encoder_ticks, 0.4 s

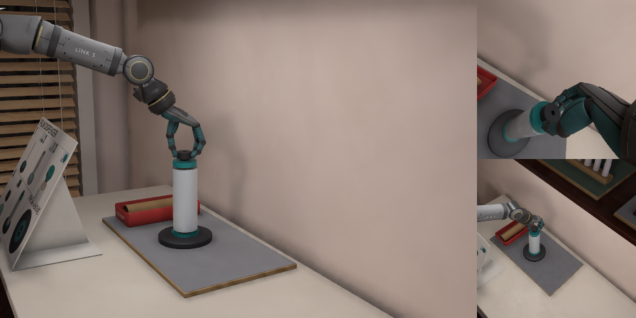R joints -19 43 -32 73 22 35 3, 654 -21 985, -1 2 -100, 97 -26 -2, 28, tips 14 19 104, 17 61 105, 3 59 105. Torso joints 554. Base. Camera 148 -1105 1241, 50 84 -22, 86 -51 1
1829,2534,1682,2876,2294,2444,2077,28,14,19,104,17,61,105,3,59,105,554,0,0,2048

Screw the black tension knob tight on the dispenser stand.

1722,2773,1411,2588,2231,2805,2762,14,14,32,101,17,49,103,3,55,104,554,0,0,2048
